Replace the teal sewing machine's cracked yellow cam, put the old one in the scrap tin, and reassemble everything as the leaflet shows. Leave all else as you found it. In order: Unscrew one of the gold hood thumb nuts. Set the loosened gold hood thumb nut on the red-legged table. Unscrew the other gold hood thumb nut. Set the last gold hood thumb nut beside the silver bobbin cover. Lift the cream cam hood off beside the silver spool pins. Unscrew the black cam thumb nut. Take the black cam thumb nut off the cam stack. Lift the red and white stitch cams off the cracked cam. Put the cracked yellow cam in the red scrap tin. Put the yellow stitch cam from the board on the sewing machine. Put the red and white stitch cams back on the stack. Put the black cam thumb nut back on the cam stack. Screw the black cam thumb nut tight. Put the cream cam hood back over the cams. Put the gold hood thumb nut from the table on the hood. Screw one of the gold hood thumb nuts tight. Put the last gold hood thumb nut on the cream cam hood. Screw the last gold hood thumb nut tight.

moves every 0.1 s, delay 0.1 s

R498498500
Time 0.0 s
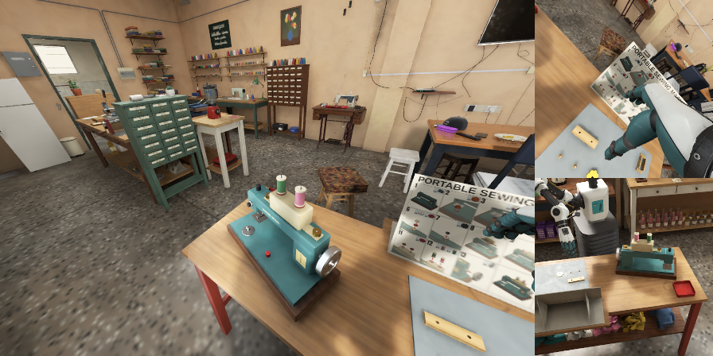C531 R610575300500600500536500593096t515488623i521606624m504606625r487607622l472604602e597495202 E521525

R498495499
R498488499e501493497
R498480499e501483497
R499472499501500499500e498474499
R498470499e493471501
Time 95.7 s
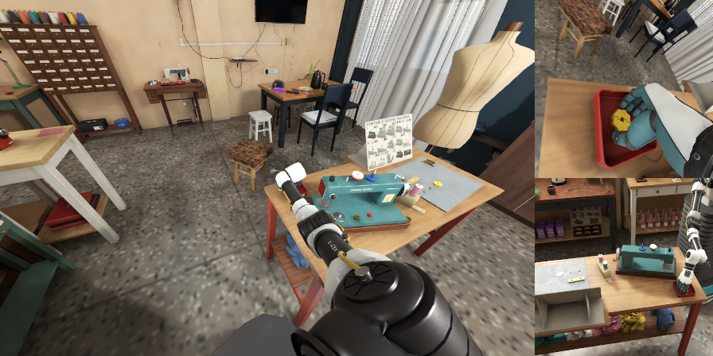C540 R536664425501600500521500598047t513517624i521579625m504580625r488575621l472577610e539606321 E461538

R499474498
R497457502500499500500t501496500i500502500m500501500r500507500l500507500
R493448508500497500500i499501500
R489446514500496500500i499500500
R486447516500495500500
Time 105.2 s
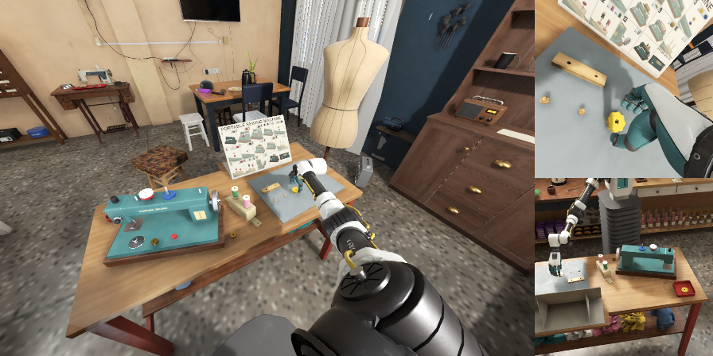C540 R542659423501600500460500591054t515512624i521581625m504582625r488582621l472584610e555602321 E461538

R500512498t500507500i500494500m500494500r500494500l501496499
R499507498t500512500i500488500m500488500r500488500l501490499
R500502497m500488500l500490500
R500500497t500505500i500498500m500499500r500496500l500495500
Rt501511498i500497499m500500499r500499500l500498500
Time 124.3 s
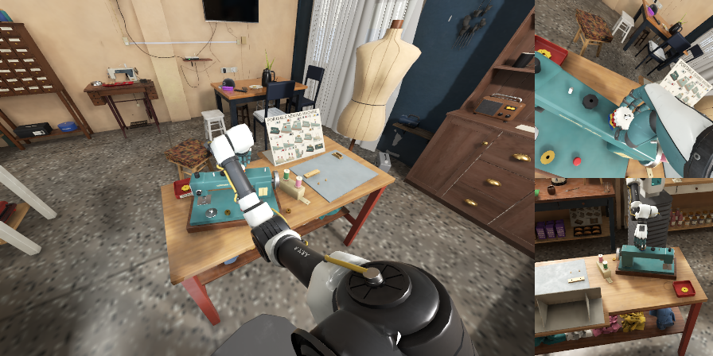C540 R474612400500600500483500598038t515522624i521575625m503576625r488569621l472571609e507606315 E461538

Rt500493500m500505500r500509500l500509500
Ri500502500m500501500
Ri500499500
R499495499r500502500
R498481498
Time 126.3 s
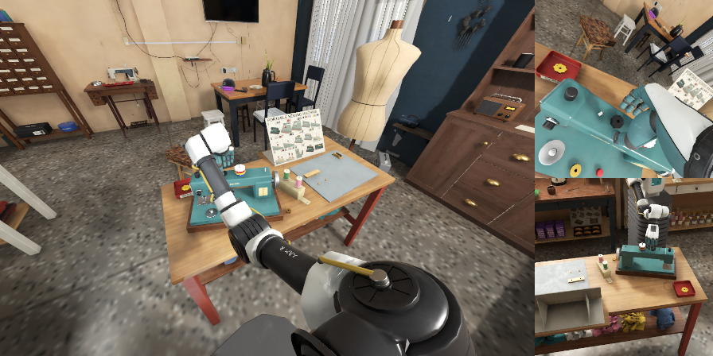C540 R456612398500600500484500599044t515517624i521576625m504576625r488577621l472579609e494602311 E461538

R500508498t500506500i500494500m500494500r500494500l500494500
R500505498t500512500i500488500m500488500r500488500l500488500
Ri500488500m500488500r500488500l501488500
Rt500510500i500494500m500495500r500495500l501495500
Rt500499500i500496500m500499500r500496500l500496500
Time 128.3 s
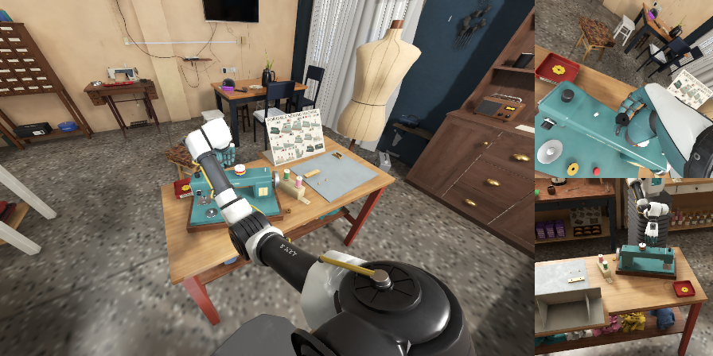C540 R460603398500600501483499599020t515529624i521563625m504565626r488558621l472561609e495598314 E461538

R539480504
R532494504499500500500
R520504502t501512497
R508506500
hold
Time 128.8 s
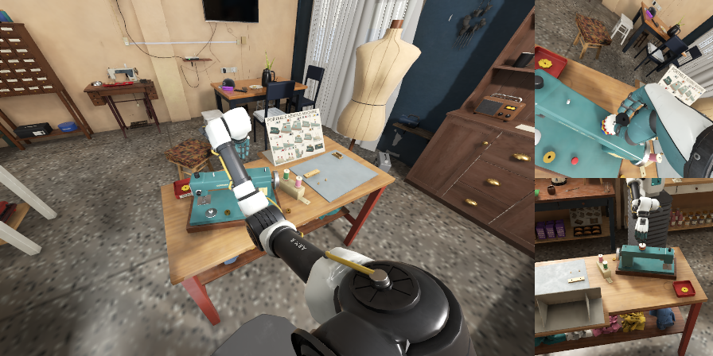C540 R473601400500600499483501598020t515529624i521563625m504565626r488558621l472561609e503600319 E461538

hold
hold
hold
R501501499
R501504499
R500505498
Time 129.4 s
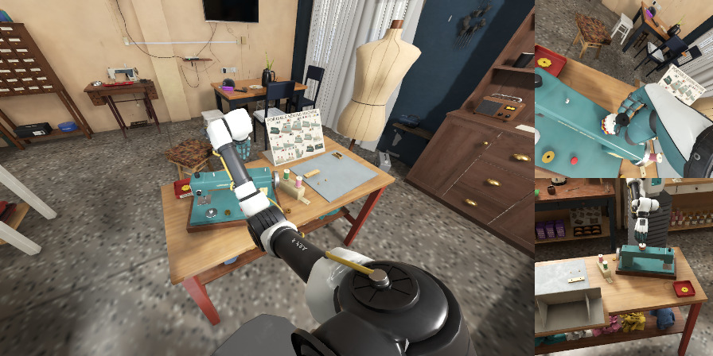C540 R473602400500600500483501598020t515529624i521563625m504565626r488558621l472561609e504601319 E461538

R499504498
R499502498
hold
R500499498
hold
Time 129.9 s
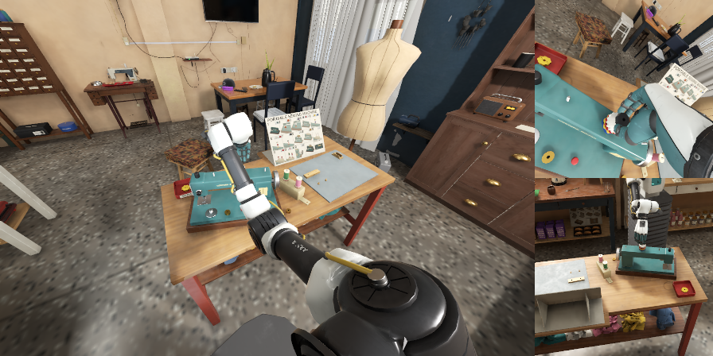C540 R473604400500600500483501598020t515529624i521563625m504565626r488558621l472561609e504602318 E461538

R501499498
R501499499
R500499500
R499498500
R498498499
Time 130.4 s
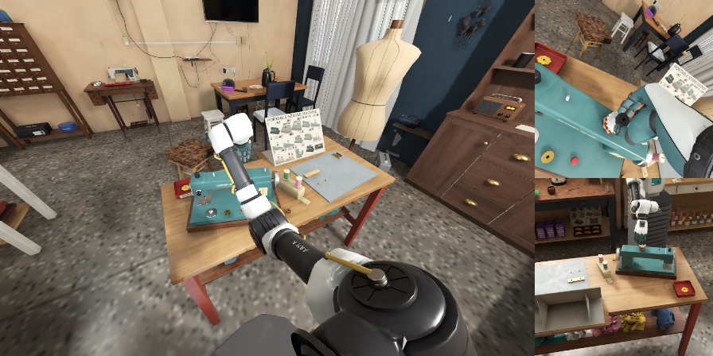C540 R473604401500600499483501598020t515529624i521563625m504565626r488558621l472561609e505602318 E461538

R498498497
R499499497
R500499498
hold
hold
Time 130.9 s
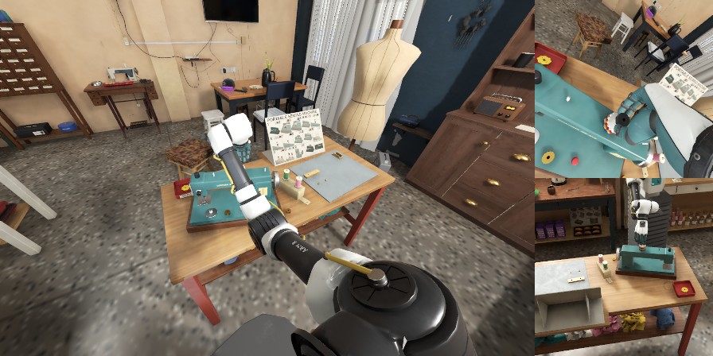C540 R473604400500600500483500598020t515529624i521563625m504565626r488558621l472561609e504602318 E461538

R500501498
R500504498t501510497i499495498m500496498
Rt500503499i500498499m500499499
R500500499t500499500i500501500m500501500r500501500l500501500
Rt500497500i500503500m500503500r500504500l500504500
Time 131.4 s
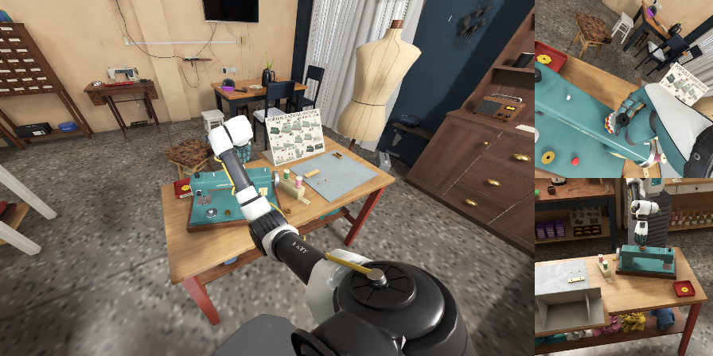C540 R473606400500600500483501598021t515528624i521564625m504565625r488558621l472561609e505603317 E461538

R500498498t500495500i500505500m500505500r500506500l500506500
Rt500488500i500513500m500512500r500513500l500516500
Rt500490500r500512500l499515500
Rt501494500r500512500l500512500
Ri500502500m500502500r500507500
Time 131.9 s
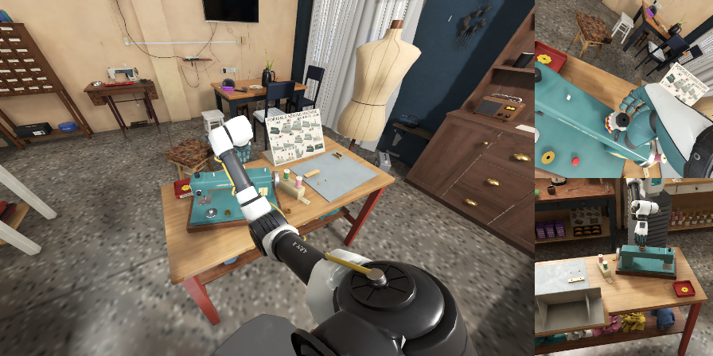C540 R473606400500600500483500598043t514518624i521575625m504576625r488571621l472575610e505603317 E461538

hold
R500498499
R501499503
R503500507
R503500506
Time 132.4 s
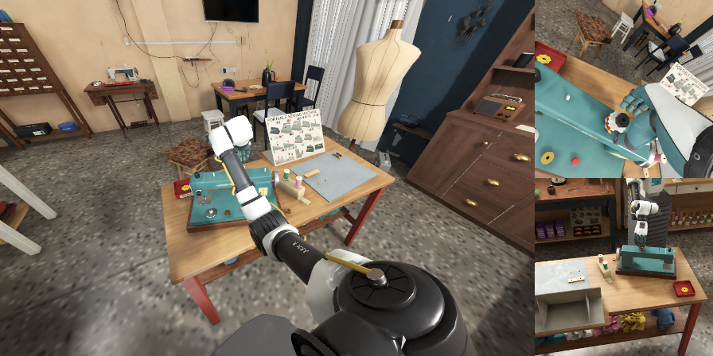C540 R474606401500600500483501598046t515516624i521577625m504578625r487577621l472580610e506602318 E461538

R501499502501501500500
hold
hold
hold
R489498505500499500500
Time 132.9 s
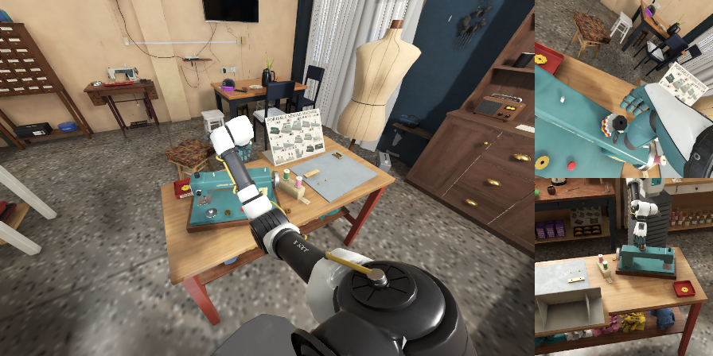C540 R474607403500600500483500599046t515516624i521577625m504578625r487577621l472580610e506602318 E461538

R480498512
R483497519t500502500
R497498524t500506500
R515498521t499507500
R527498511t497507500
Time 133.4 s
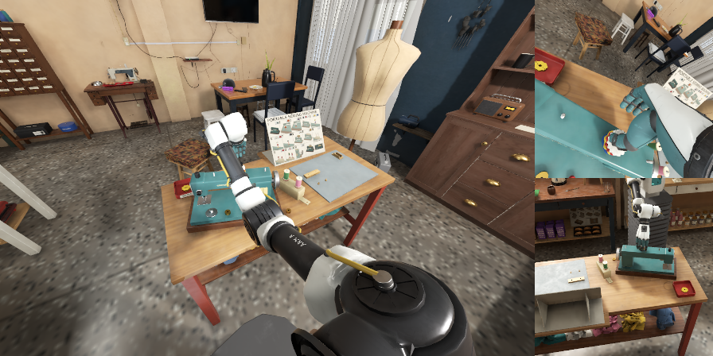C540 R469607410500600500482501598050t518512624i521577625m504578625r487577621l472580610e502595322 E461538

R529499492t494504500
R520499477t493499500
R501498472t497497500
R483498477t500496500
R473499490
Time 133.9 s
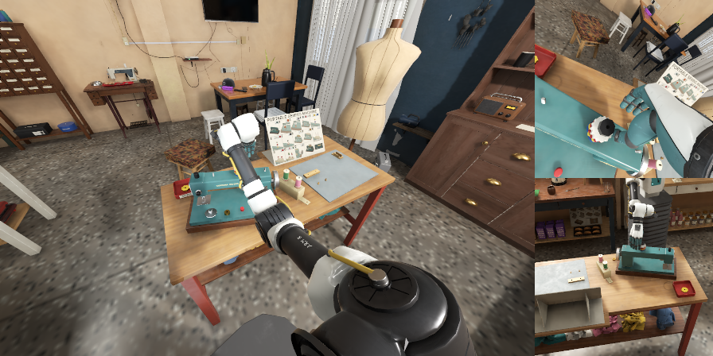C540 R476606406500600501483499598043t512519624i521577625m504578625r487577621l472580610e506601319 E461538

R473498504t505498500
R483498517t508503500
R497498524t507507500
R515498521t503509500
R527498511t499508500
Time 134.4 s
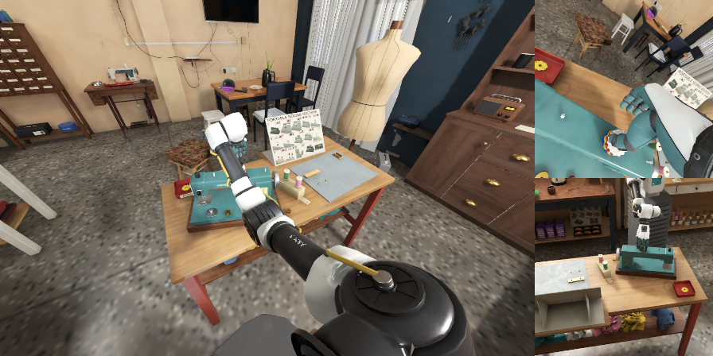C540 R470607411500600500483500598050t520513624i521577625m504578625r487577621l472580610e503594323 E461538

R528498493t495505500
R520499477t493499500
R501499472t494495500
R484499476t497492501
R474498490t499494500
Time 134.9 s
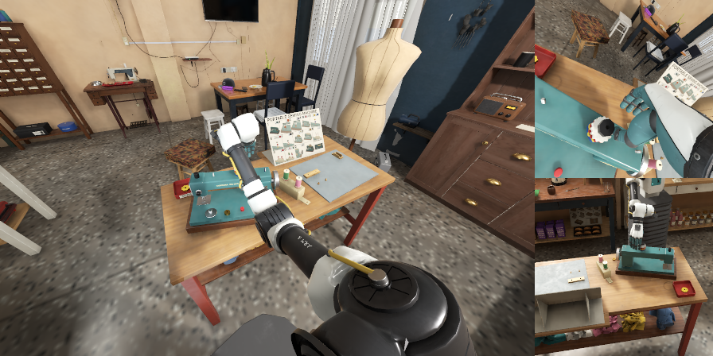C540 R476607406500600500483500599041t512521624i521577625m504578625r487577621l472580610e506601319 E461538

R472498503t504494501
R481498517t507500500
R495498524t508507501
R515498522t504510500
R528498512t500511500
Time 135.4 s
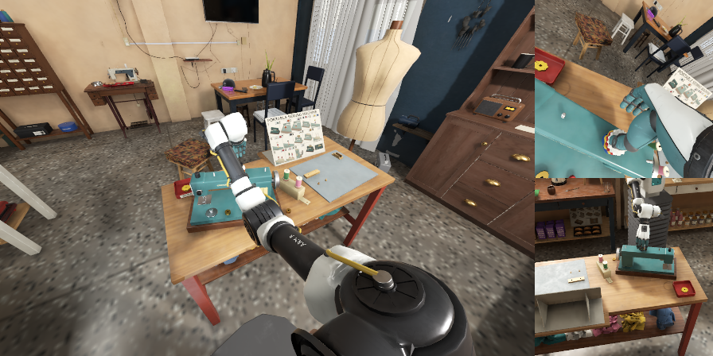C540 R469607410500600500482501598054t517508624i521577625m504578625r487577621l472580610e502595322 E461538

R529498493t495507499
R521499477t492500500
R501499472t493495500
R483499476t496492501
R473498490t499495500
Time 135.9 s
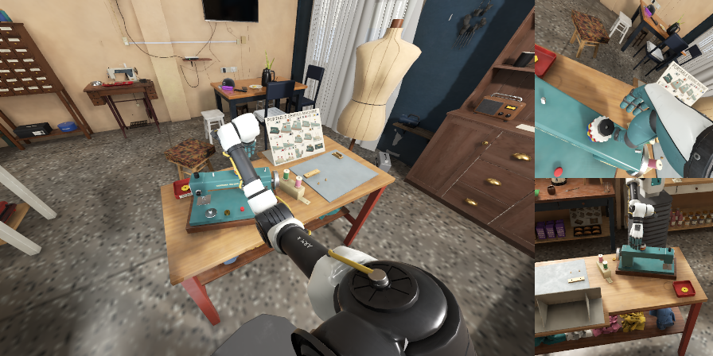C540 R477607406500600500483500599041t514521624i521577625m504578625r487577621l472580610e508601320 E461538

R473498504t505496501
R483498518t508501501
R497498525t507506500
R515498522t504509500
R527497512t499509500
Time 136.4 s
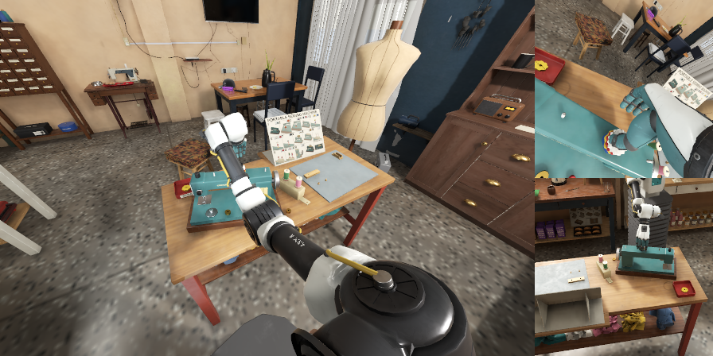C540 R470607411500600499482501598051t520511625i521577625m504578625r487577621l472580610e503594323 E461538

R529498494t494506500
R521499477t492500500
R502499470t494495500
R486498473t497493500
R484498484t499495500
